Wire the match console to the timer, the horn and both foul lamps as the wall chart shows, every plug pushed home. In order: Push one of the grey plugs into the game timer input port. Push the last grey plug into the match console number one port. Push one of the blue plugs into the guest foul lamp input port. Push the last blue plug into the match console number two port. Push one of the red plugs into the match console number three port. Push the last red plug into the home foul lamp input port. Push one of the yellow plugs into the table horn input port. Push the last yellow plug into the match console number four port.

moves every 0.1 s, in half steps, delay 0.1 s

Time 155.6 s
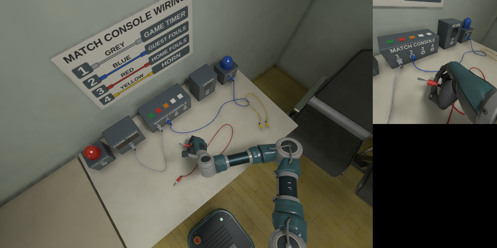C567 R498740319450585516531500595003t518534606i519558608m507545563r489543556l478542551e596693295

R499534585494562487500
R496536583494560487500e404504509
R489532580494550489500e403494507
R478526573497534492500e412494502
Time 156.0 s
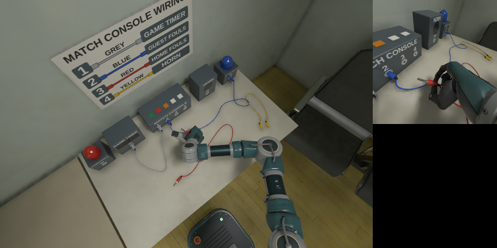C567 R498747337467590529568501573003t518534606i520558608m507545563r489543556l478542551e579697297

R473522559498518494500
R475516544499508498500
R481510525
R491502509
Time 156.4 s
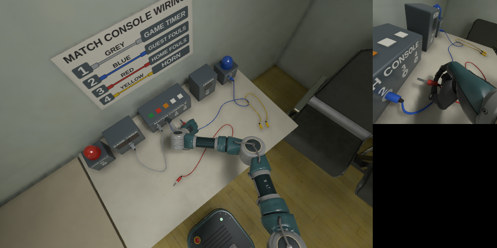C567 R494752350476592532580500560003t518534606i520558608m507545563r489543556l478542551e564696297

R498500501t501505498i500494497
Rt501502499i499496498
Rm500500501
Rr500500501
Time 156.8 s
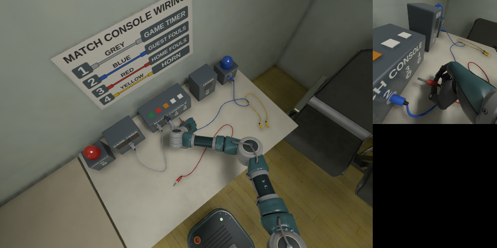C567 R493753352476591533580500560003t518534606i519558608m507545563r489543556l478542551e562696296

Rl501500501
R497498499
R492496503502506499500m500500501r500499501
R486494509502510499500
